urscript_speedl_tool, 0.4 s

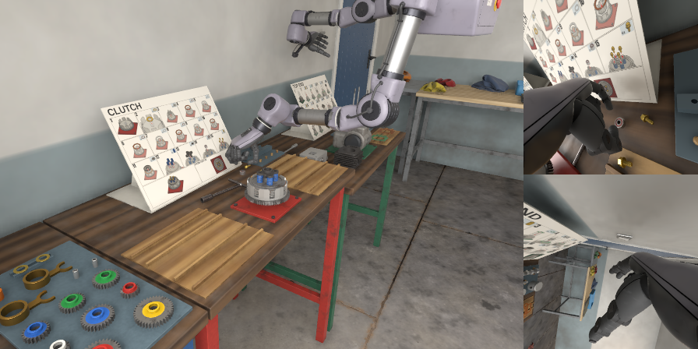R 311 154 1834, 89 45 12, -5 -16 98, 96, tips 15 -12 123, 26 105 124, 5 106 125, -16 106 122, -40 102 103. L -55 459 1118, 1 100 -3, 99 -1 16, 16, tips 16 -25 109, 23 -69 110, 5 -43 75, -11 -40 66, -27 -38 60. Base. Camera 492, 1 40 92, 100 -2 0

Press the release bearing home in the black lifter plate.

speedl(in_tool([0.000, 0.000, 0.000, 0.00, 0.00, 0.00]), a=5) # right
rq_move(0) # right
set_thumb([0.000, 0.000, 0.000]) # right
set_index([0.000, 0.000, 0.000]) # right
set_middle([0.000, 0.000, 0.000]) # right
set_ring([0.000, 0.000, 0.000]) # right
set_little([0.000, 0.000, 0.000]) # right
speedl(in_tool([0.001, -0.001, 0.013, 0.01, 0.01, 0.00]), a=5) # left
rq_move(211) # left
set_thumb([0.000, 0.000, 0.000]) # left
set_index([0.000, 0.000, 0.000]) # left
set_middle([0.000, 0.000, 0.000]) # left
set_ring([0.000, 0.000, 0.000]) # left
set_little([0.000, 0.000, 0.000]) # left
set_base([0.000, 0.000, 0.000])
